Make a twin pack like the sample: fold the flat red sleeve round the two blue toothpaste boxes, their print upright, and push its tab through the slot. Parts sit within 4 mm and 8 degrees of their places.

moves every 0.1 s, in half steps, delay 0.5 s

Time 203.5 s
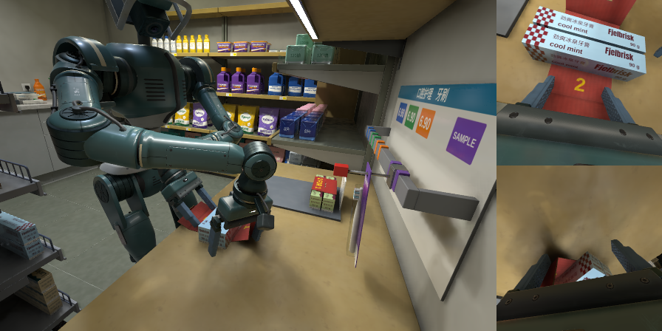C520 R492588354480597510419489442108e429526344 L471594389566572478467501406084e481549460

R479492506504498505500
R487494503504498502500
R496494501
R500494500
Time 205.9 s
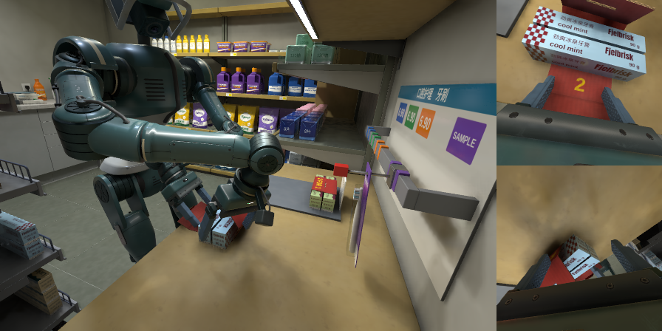C520 R486581357467592519421484441107e430524343 L471594389566572477467501406084e481549460

hold
hold
R499504498498500504500
R499500498499500506500
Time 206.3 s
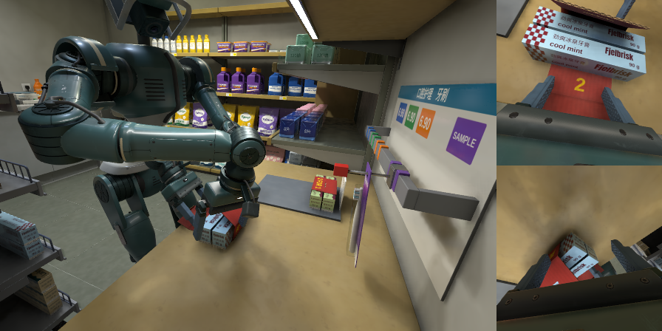C520 R484582357478596516419491442107e422525339 L471594389566572477467501406084e481549460

R500496497502500509500
R500494497504498512500
R502496499502498509500
hold
hold
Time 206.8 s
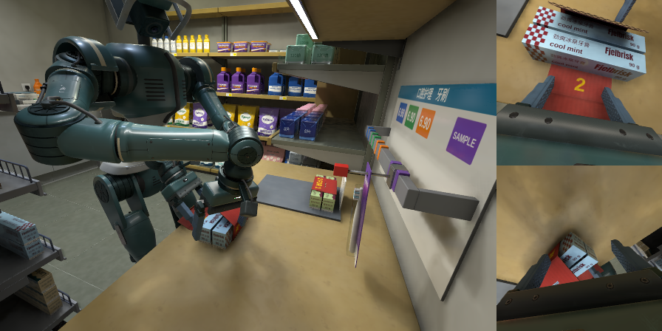C520 R483582358477596516419491442107e422525339 L471594389566572477467501406084e481549460

hold
R497504500499500498500
R496508501499500496500
R496512501497500490500
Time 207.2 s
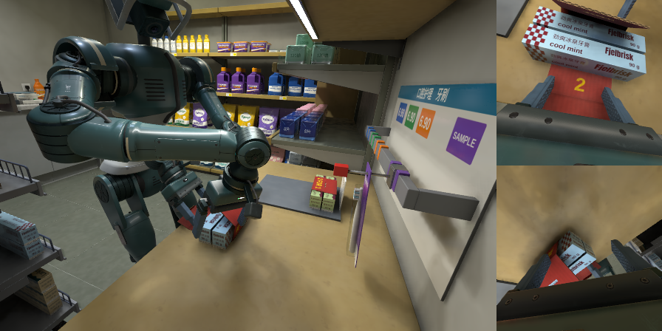C520 R484580357471594518420486441107e425524341 L471594389566572478467501406084e481549460

R494514502494502482500
R491516502492502476500
R491518502489502473500
R491518502489502476500
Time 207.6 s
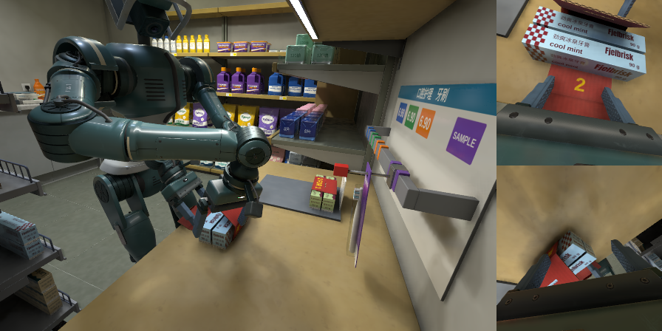C520 R483581358472594517420487441107e424524340 L471594389566572478467501406084e481549460

R491518502491502482500
R494518502492500486500
R496518501493500490500
R496516501496500495500
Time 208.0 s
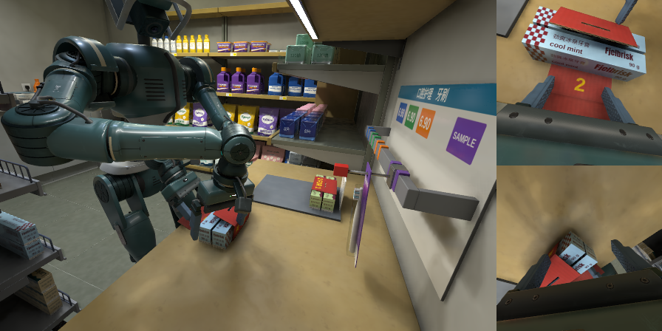C520 R482582358488598513418497443107e414525336 L471594389566572477467501406084e481549460

hold
R497514500
hold
hold
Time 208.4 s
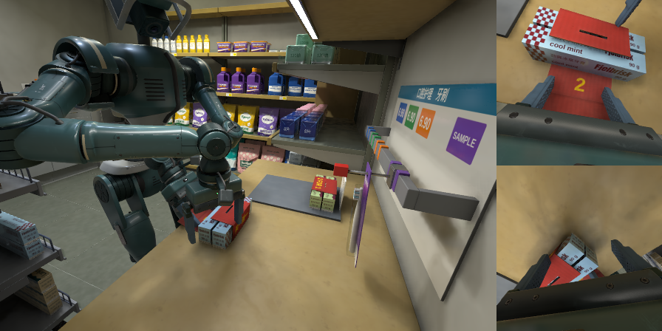C520 R481583358503600507418506444107e408525334 L471594389566572477467501406084e481549460

R496514501497500502500 L487492510
R496516501496500498500 L475470520502504506524
R493516500495500496500 L467452533503512513500
R493514500494500499500 L465454547507526522500
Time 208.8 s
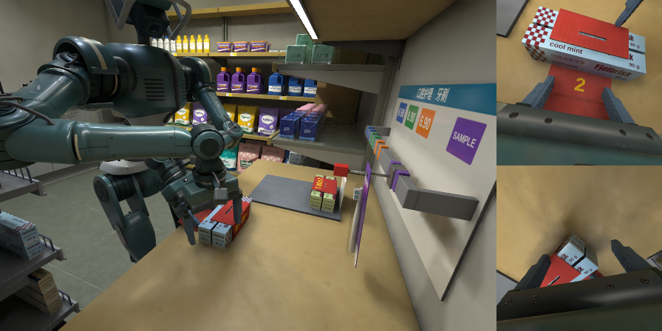C520 R481584358507600506418509444107e406525333 L471594389566572477467501406084e481549460

R496514501496500501500 L468470560514544537500
R496514501 L476488571518560549500
L499500564528566549500
L522510549538568539500e555476569
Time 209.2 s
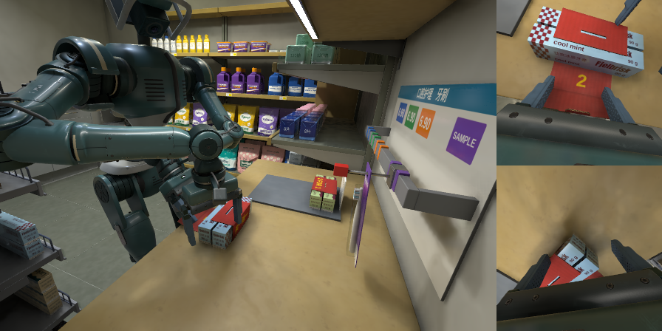C520 R482584358511599505418512444108e404525333 L467590392563574477465501406090e483549461

L535520529542562531500
L538530514540548522500
L530534500533528510500
L516534488522510499500
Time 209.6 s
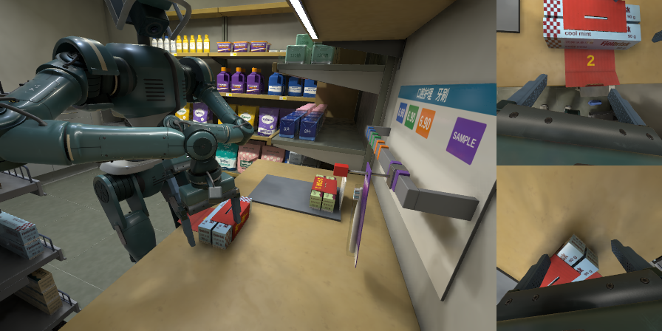C520 R481584359514599504418514444107e403525333 L462584406528591470434495425108e498548479

L507522490
hold
L502500499500498500500
hold
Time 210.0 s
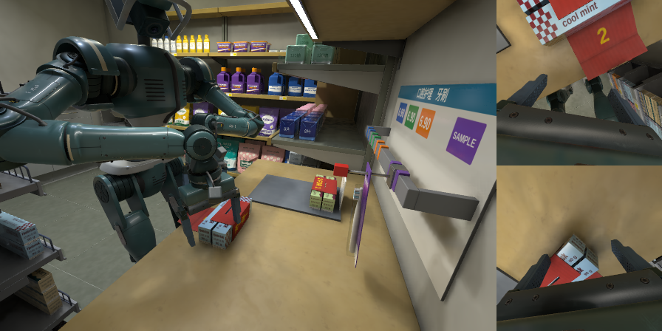C520 R481584359514599504418513444107e403525332 L469589411499600493410496456108e502542480

hold
hold
R493514500 L508510497500502500500
R491514502 L514518495
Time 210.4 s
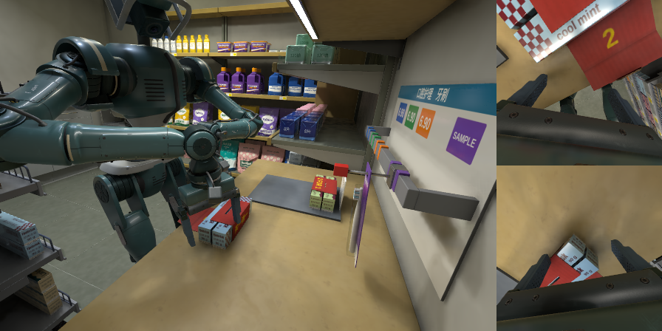C520 R481584359514599504418513444107e403525333 L470593410500600500410501457108e501542477

L514514495
L512502496
L512490496506500505500
L514482495511500511500
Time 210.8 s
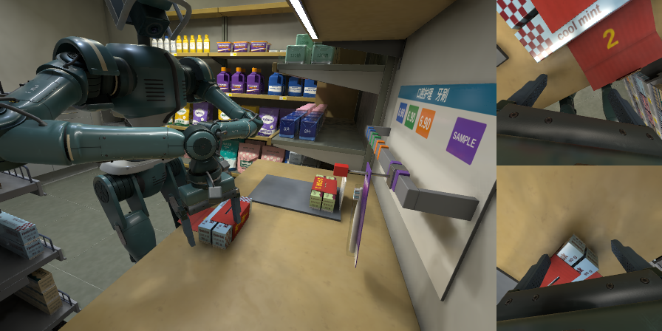C520 R481584359514599504418514444107e403525332 L470593410500600500410500457108e501542477

L518484491512500516500
L521492491509498518500
L524496489
L529494488499498498500
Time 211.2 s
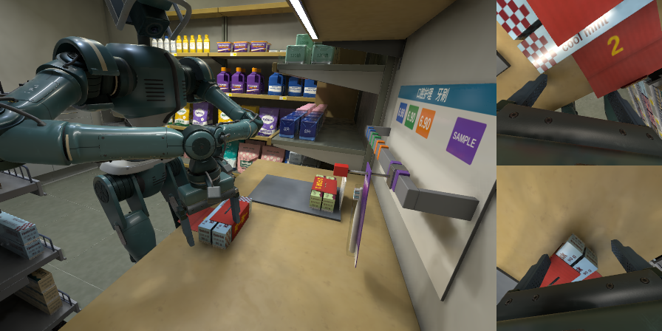C520 R481584359514599504418514444107e402525332 L473594409499600502409500458108e501542477

L530486490495498494500
L530478490491498495500
L528474491492500499500
L530474490492500503500
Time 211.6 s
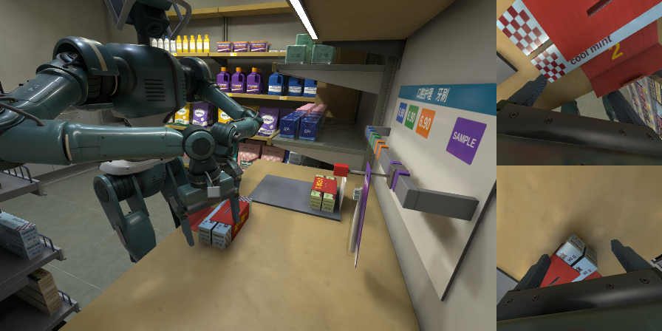C520 R481584359514599504418514444107e402525332 L476591407487599509410492458108e501540475

L533478487492498503500
L536484485492498503500
L538492484492500503500
L539496485492500503500
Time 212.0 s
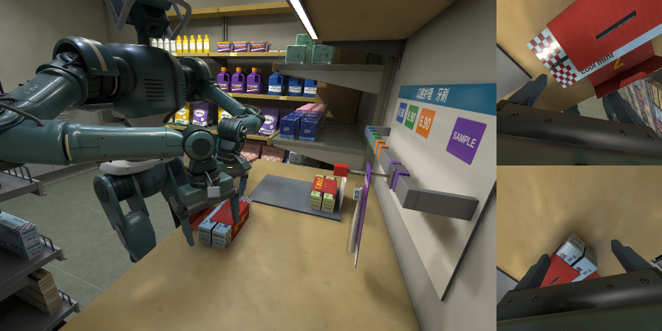C520 R481584359514599504418514444107e402525332 L482588405490599504410492458108e503538476

L533502487491500502500
L525504491491500502500
L514504495
hold
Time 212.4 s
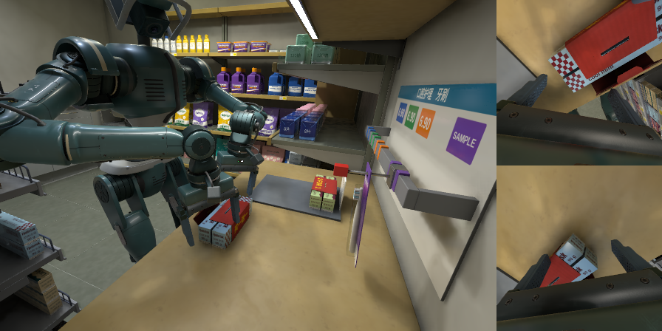C520 R481584359514599504418514444107e402525332 L490583402486599497410486459108e505535478

hold
L509506495501500502500
L518510494502500503500
L514508495
